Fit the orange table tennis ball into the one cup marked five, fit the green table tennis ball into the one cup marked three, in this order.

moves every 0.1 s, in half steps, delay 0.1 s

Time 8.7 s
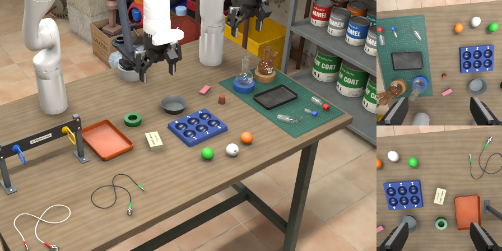C538 R484711574500600500414500448085e411610596 L552703628500600500414500448085e565608705

hold
L499512490
L502530472
L504550454
L502566439500500500475
L502576432
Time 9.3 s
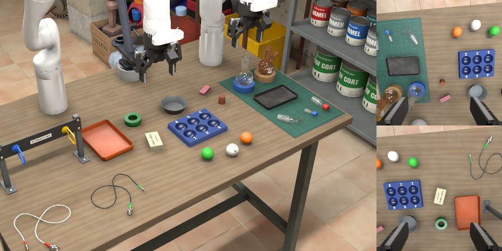C538 R484711574500600500414500448085e411610596 L553711621500600500414500448082e571611697

L502578427
L502578425
L503580426
L503580426
L502580427
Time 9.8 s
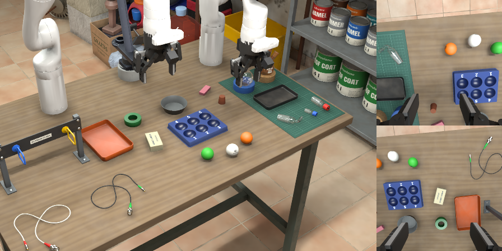C538 R484711574500600500414500448085e411610596 L554733601500600501414500448060e580625671

L502580432
L504580440
L502574453
L502564468
L502550479
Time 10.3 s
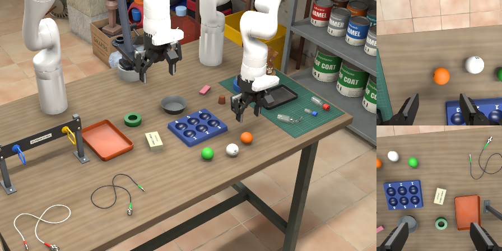C538 R484711574500600500414500448085e411610596 L554755585500600501414500448060e582641651

L503536492
L499520497
hold
hold
hold
hold
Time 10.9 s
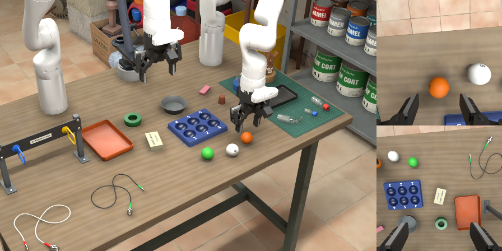C538 R484711574500600500414500448085e411610596 L554762583500600500414500448060e583646647

L500516500
L500534500
L501542503
L500532500
L500524500
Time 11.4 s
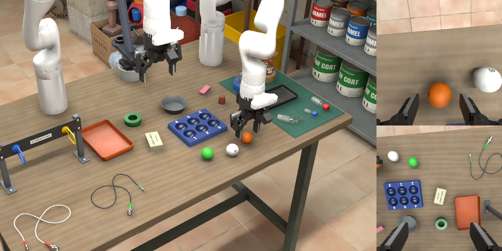C538 R484711574500600500414500448085e411610596 L555768583500600500414500448060e583648645

L500518500
hold
L499502502
hold
L500498500500500500476
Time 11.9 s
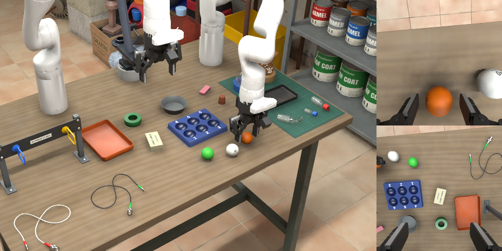C538 R484711574500600500414500448085e411610596 L554772583500600500414500448060e583650643

hold
hold
hold
hold
hold
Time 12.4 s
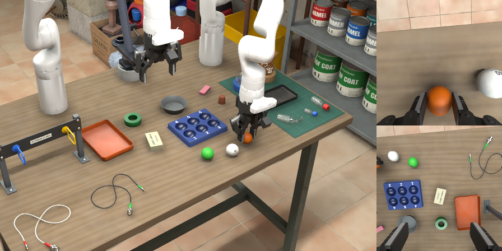C538 R484711574500600500414500448085e411610596 L554771583500600500414500448037e583650643

L500500500500500500497
L500500500500500500496
L500500500500500500508
hold
L500500500500500500510
hold
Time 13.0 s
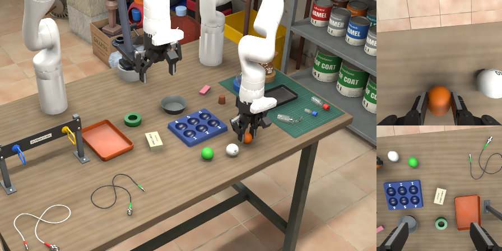C538 R484711574500600500414500448085e411610596 L554771583500600500414500448035e583650643

L500500500500500500490
hold
hold
hold
hold
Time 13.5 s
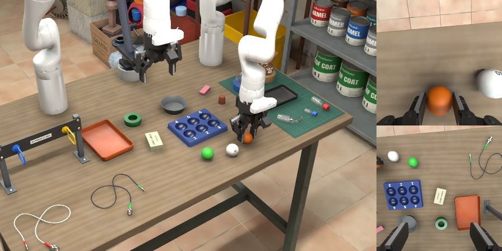C538 R484711574500600500414500448085e411610596 L554771583500600500414500448038e583650643

L500478500
L495454504
L472442513
L444454530
L421472539
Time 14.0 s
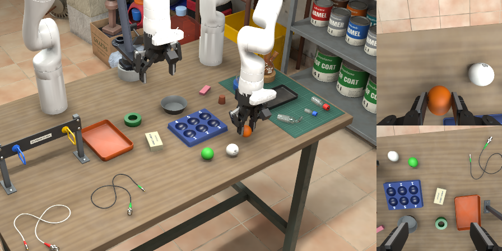C538 R484711574500600500414500448085e411610596 L552763585500600500414500448037e582645647

L414490547
L410500549
L410498546
L415500545
L423502540
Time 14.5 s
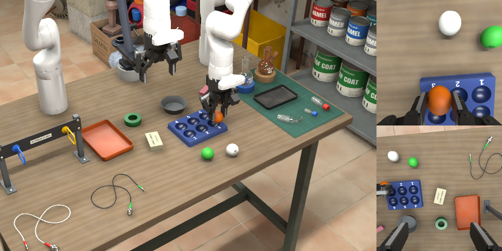C538 R484711574500600500414500448085e411610596 L528760597500600500414500448037e569636647

L436506535
L451508527
L470514516
L485516509
L493512503
